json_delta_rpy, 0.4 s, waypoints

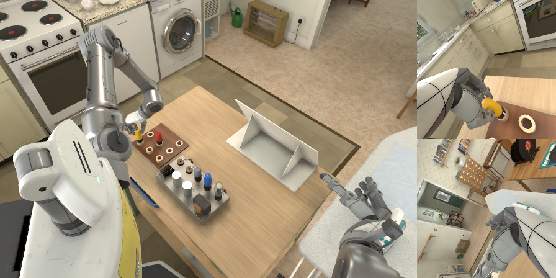R 617 -39 604, 5 99 -10, 89 -9 -44, 104, tips 9 -10 133, 25 112 135, 7 113 135, -11 113 131. L 123 672 97, 0 0 -100, 98 -19 0, 21, tips 15 -31 134, 26 -68 135, 7 -68 135, -11 -46 61. Camera 250 -283 1116, 15 63 -76, 98 -22 1

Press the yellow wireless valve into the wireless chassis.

{"right": {"position": {"x": -0.6, "y": -0.3, "z": 0.2}, "rotation": {"roll": 0.0, "pitch": 0.0, "yaw": -0.4}}, "left": {"position": {"x": 26.0, "y": -29.6, "z": 47.7}, "rotation": {"roll": 0.0, "pitch": -0.1, "yaw": 0.0}, "grip": 0.06, "thumb": {"thumb_x": 4.0, "thumb_y": -37.5, "thumb_z": -16.0}, "index": {"index_x": -3.7, "index_y": 20.2, "index_z": -7.4}, "middle": {"middle_x": -1.1, "middle_y": 19.1, "middle_z": -8.5}, "ring": {"ring_x": 0.0, "ring_y": -0.7, "ring_z": -0.6}}}
